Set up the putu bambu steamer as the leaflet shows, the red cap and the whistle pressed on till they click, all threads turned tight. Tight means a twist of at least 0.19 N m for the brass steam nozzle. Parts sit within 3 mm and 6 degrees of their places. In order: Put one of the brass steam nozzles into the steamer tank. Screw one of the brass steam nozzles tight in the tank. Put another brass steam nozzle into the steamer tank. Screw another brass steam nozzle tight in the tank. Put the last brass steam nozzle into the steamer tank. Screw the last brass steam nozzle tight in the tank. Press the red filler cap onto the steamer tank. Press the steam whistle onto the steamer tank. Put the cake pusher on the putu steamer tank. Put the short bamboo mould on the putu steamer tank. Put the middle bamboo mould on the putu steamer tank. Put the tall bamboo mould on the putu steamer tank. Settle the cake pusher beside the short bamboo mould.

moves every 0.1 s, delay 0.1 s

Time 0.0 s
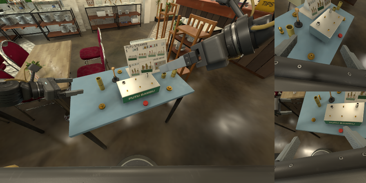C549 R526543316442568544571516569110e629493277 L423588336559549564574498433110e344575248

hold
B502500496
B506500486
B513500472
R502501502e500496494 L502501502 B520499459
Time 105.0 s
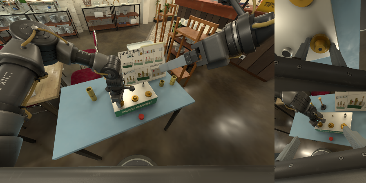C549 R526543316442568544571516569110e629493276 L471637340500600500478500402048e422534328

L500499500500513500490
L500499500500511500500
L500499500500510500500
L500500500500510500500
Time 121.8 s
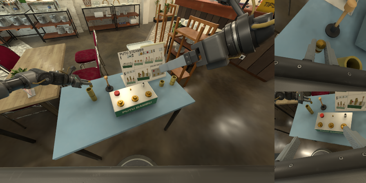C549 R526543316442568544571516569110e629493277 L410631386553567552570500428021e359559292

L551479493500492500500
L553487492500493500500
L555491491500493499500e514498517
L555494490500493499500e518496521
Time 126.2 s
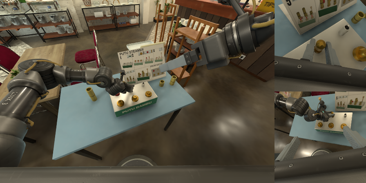C549 R526543316442568544571516569110e629493276 L487629373530567568592500460041e404562325

hold
hold
L499497501500499500500
L497485501500498500500
L491474504500495500507
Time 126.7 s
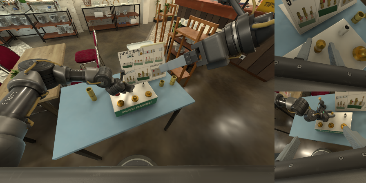C549 R526543316442568544571516569110e629493276 L487627374529567568592500461042e405560325

L479470510500493500500
L465473517501491500500
L453479521501491500500
L447483524501492500500
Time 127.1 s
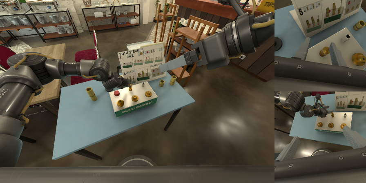C549 R526543316442568544571516569110e628493277 L477617378523567571595500469049e398553323

L445488525500493500500e465490484
L445491525500493500500
L446495524500493500500
L447498524501493500500
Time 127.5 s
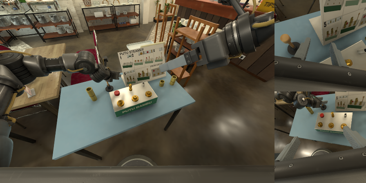C549 R526543316442568544571516569110e629493276 L456613387516567573598500479049e386550317

L451505522501492500500
L459513518501491500500
L474521511501492500500
L487522505501494500500
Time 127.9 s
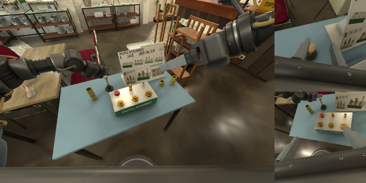C549 R526543316442568544571516569110e629493276 L438617396507566575600500491049e380554313

L497513502
L500504500
hold
hold
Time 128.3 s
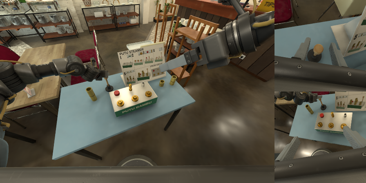C549 R526543316442568544571516569110e629493276 L437620396505565576600500493049e380556313

L500509500500499500496
L500517500e503508501
L501524499e503511501
L500523500e503512500
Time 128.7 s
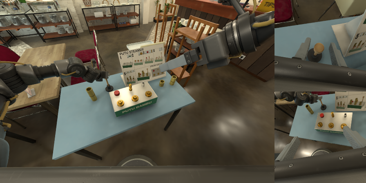C549 R526543316442568544571516569110e629493276 L437624396504565576600500494045e380559313

L500524500e502513500
L500524499
L500522499
L500519499
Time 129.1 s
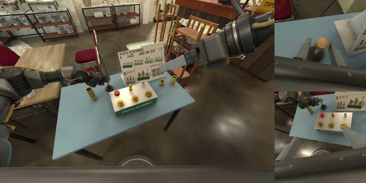C549 R526543316442568544571516569110e629493276 L437634396504565575600500494045e381564313

L500512500
hold
hold
hold
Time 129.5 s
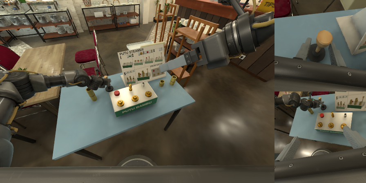C549 R526543316442568544571516569110e629493276 L437638396504565576600500494045e382566313

hold
L500500500500500500460
L500500500500500500460
L500500500500500500460
L500499500500500500462
hold
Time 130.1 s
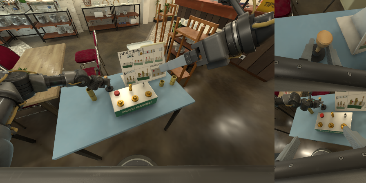C549 R526543316442568544571516569110e629493276 L437638396504565576600500494012e382566313

hold
L500498500
L500488500
L501476500
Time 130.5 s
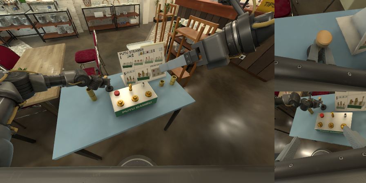C549 R526543316442568544571516569110e629493276 L437637396504565576600500494010e382565313

L505468499500503500500
L512466497500506500500
L529469495500509499500
L545473493500510499500e516483512
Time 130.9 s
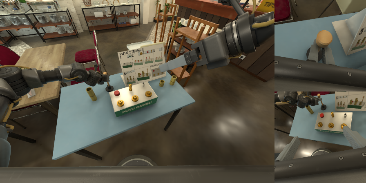C549 R526543316442568544571516569110e629493276 L440625395508565575599500489010e381559313

L556477491500509500500
L560479490500508500500
L561480490499508500500
L560481490499508500500
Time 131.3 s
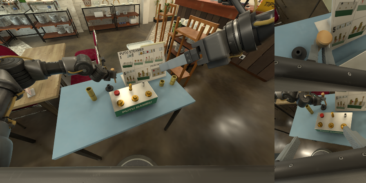C549 R526542316442568544571516569110e628493276 L461616392517565574597499477010e392553320

L560480490500509500500
L560482489500509500500
L561482489500509500500e542487514
L560482490500508500500e544486512
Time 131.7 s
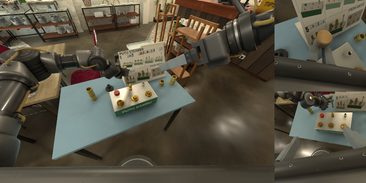C549 R526542316442568544571516569110e629493276 L485609388526565571594499466010e408549326

L560483490500509500500e543487509
L557488489500509500500
L542497492501509500500
L525506495500508500500
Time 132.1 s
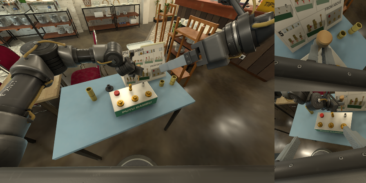C549 R526543316442568544571516569110e628493276 L507604384534566567589500455010e423546329

L509508498500506499500
hold
L499501500
hold
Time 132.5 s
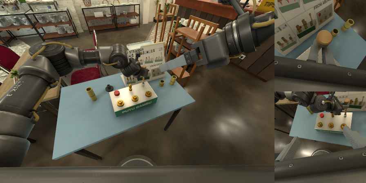C549 R526543316442568544571516569110e629493276 L511606384539565565586499450010e423548329

L501500499
hold
hold
L499502500
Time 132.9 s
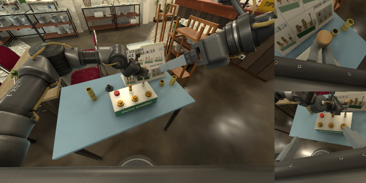C549 R526543316442568544571516569110e629493276 L511606383539565565586499450010e423548329

L499505499
L500507499
L500506499
L500506500
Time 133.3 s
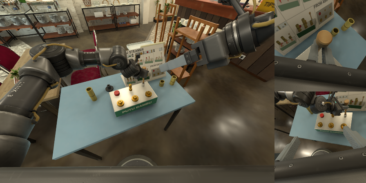C549 R526543316442568544571516569110e629493276 L511608383539565565586499450010e423550330

L499506500
L499506500
L499506499
L500506499
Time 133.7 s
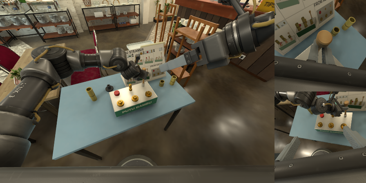C549 R526543316442568544571516569110e629493276 L511610383539565565586499450010e423552330

L500507499
L500507500
L500506500
L500506500
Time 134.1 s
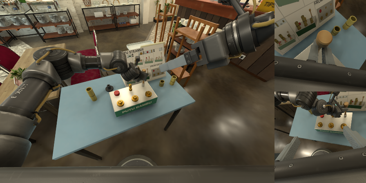C549 R526543316442568544571516569110e629493276 L511613383539565565586499450010e423554329

L500506500
L500506500
L500506500
L499506499
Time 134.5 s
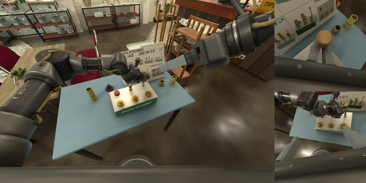C549 R526543316442568544571516569110e629493276 L511615383539565565586499450010e423555329

L499506499
L500506500
L500506500
L500504499500500501500
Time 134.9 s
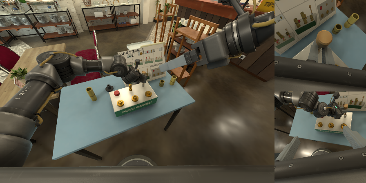C549 R526543316442568544571516569110e629493276 L511618383539565565586499450010e423557329

hold
hold
hold
L500500500500500500500
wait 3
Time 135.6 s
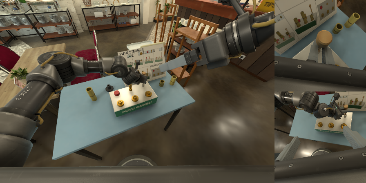C549 R526543316442568544571516569110e629493276 L511618383538565566586500450010e423557329

R500500500500500500460 L500500500500500500535
R500500500500500500460
R500500500500500500460
R500500500500500500470
hold
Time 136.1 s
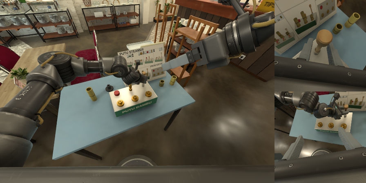C549 R526543316442568544571516569073e629493276 L511618383538565566586500450045e423557329

hold
hold
R502507506500501500500 L498492499499500500500
R504515514500503499500 L495481498498499501500
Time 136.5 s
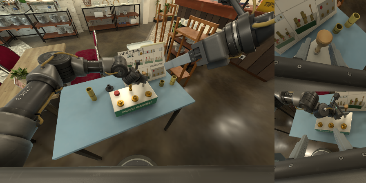C549 R526543317442568544571516569064e629494277 L511617383538565566586500450045e423556329

R507527525501505499500 L483473494498499501500
R510535534501507499500 L469472489498499501500
R511542539501508498500 L454476484498498501500
R511543541501509498500e494520528 L447480481498498501500
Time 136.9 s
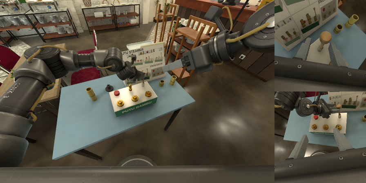C549 R530558331448569550577514562064e627500286 L498606378536567565587500452045e413549328

R511543540502508498500e494522527 L444486479498499501500
R513542540502508498500 L443489478498499501500
R513543540502509498500 L443490478498499501500
R514544541501509498500 L442491478498499502500e448487473
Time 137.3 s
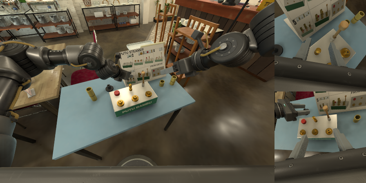C549 R534572344454569556583511554064e625509297 L479602371535569564588500453045e394544321

R513544541501509498500 L441491478497499502500
R512542541502509498500 L441492478
R512542540502509499500e494531520 L442491478498499501500
R513542540502508499500e494531518 L442491477498498501500
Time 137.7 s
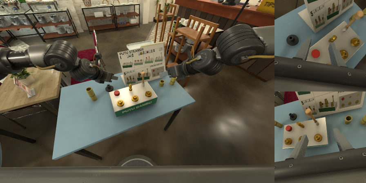C549 R540591362464569562590508543064e623522306 L454598361532571563589500454045e374541307

R513542540502508498500 L443491478498498501500
R513542541502508498500 L443491478497499501500
R513543541502509499500 L443492478497499501500
R512543541502509499500 L442491478498499502500
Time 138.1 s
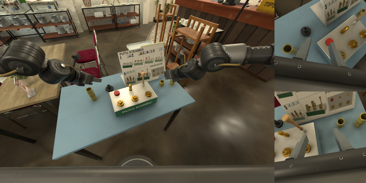C549 R544606376471569566594505535064e620534312 L435595353531573561590500456045e357541289

R512543540501508499500e486530515 L442491478498499502500
R512542540501508499500e483527515 L442491478498499501500
R513542540502507499500 L443491478498499501500
R512541540502506499500 L444492479498499501500
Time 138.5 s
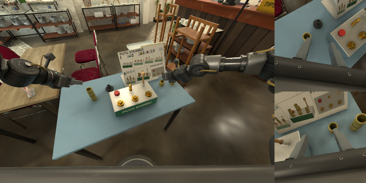C549 R550626394481569570597503524064e614546318 L410591344528575560590500457045e345544266

R512543539502507498500 L451493481498499501500
R511542537502508499500 L461493485498499501500
R509539528502508499500 L476496491
R507532519501507499500
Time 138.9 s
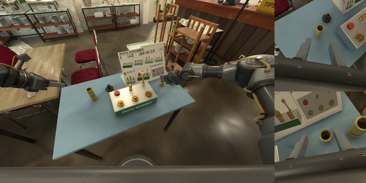C549 R554640405488568572599501515064e606559322 L397589339527576558591500458045e341546251

R503520509501505499500
hold
hold
R500499500
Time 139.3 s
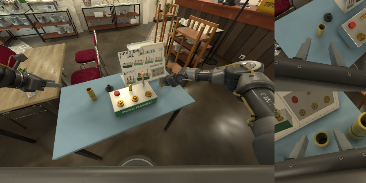C549 R554645407492568573599500511064e602563323 L396589338527577558591501458045e341546250

hold
R500504501500500500496 L500500500
R500513501
R500522500
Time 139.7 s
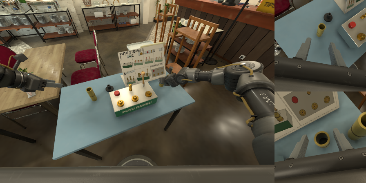C549 R554647408492568573599500511060e602564324 L396589338527577558591501458045e341546251

R501524500e494514500
R500521500e494512500
R500512501e495506501
hold
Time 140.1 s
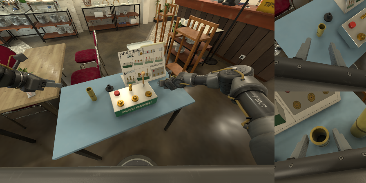C549 R554655408492568573599500511060e599569324 L396589338527577558591501458045e341546250

hold
R500499499
R500500499500500500460
R500500500500500500460
R500500500500500500460
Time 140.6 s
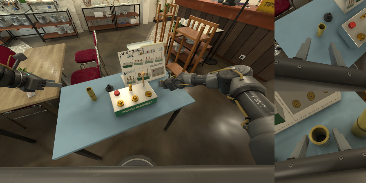C549 R554655408492567573599500511052e599568324 L396589338527577558591501458045e341546251

hold
R500500500500500500460
R501500500500500500490
R500499500500500500490
R499491498500499500490
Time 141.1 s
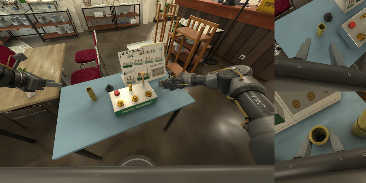C549 R554655408492567573599500511041e599568324 L396589338527577558591501458045e341546251

R497479496500498500500
R491467488500497500500
R483461479500496500500
R476460470500496500500
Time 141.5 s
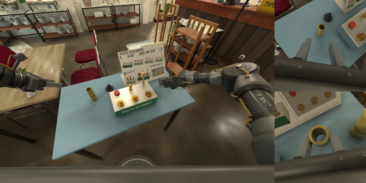C549 R551644404489567573599500515041e603561323 L396589338527577558591500458045e341546250

R472463465500496500500
R470467461500496500500e502476501
R469469460500497500500e495478502
R468471459500497500500e489478505
